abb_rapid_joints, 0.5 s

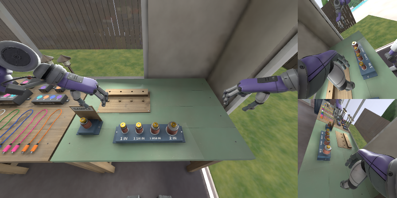R joints 85 93 -63 111 116 -60 -44, 399 -347 218, 0 1 -100, 57 82 1, 50, tips 14 15 124, 24 79 125, 7 79 125, -10 40 66. L joints 94 75 -68 117 110 -66 -40, 405 218 215, 1 0 -100, -23 97 0, 50, tips 15 -14 124, 23 -79 126, 6 -79 126, -10 -40 66. Torso joints 461. Base. Head 0 48. Camera 151 0 526, 67 0 -74, 0 -100 0
T_ROB_R: MoveAbsJ [84.6,93.2,-62.5,111.1,116.0,-60.2,-43.6], vmax, fine, tool0;
T_ROB_R: g_MoveTo 49.6;
T_ROB_R: Set_thumb [14.4,14.7,124.4];
T_ROB_R: Set_index [23.5,79.4,125.5];
T_ROB_R: Set_middle [6.6,79.1,125.2];
T_ROB_R: Set_ring [-9.9,39.9,66.2];
T_ROB_L: MoveAbsJ [93.8,75.3,-68.2,116.9,110.1,-65.8,-40.1], vmax, fine, tool0;
T_ROB_L: g_MoveTo 50.0;
T_ROB_L: Set_thumb [15.2,-14.1,124.3];
T_ROB_L: Set_index [23.5,-78.8,125.6];
T_ROB_L: Set_middle [6.5,-79.3,125.6];
T_ROB_L: Set_ring [-9.7,-39.9,66.2];
Set_torso [461.1];
Set_base [0.0,0.0,0.0];
Set_head [0.0,48.0];

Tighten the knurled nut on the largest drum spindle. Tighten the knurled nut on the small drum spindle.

T_ROB_R: MoveAbsJ [84.6,93.2,-62.5,111.1,116.0,-60.3,-43.6], vmax, fine, tool0;
T_ROB_R: g_MoveTo 49.4;
T_ROB_R: Set_thumb [14.5,14.5,124.3];
T_ROB_R: Set_index [23.5,79.6,125.5];
T_ROB_R: Set_middle [6.5,79.2,125.2];
T_ROB_R: Set_ring [-9.9,40.3,66.0];
T_ROB_L: MoveAbsJ [93.6,77.0,-67.4,115.8,111.3,-66.4,-41.3], vmax, fine, tool0;
T_ROB_L: g_MoveTo 50.2;
T_ROB_L: Set_thumb [15.4,-13.8,124.2];
T_ROB_L: Set_index [23.5,-79.0,125.6];
T_ROB_L: Set_middle [6.4,-78.9,125.3];
T_ROB_L: Set_ring [-9.8,-39.9,66.3];
Set_base [0.1,0.0,0.0];
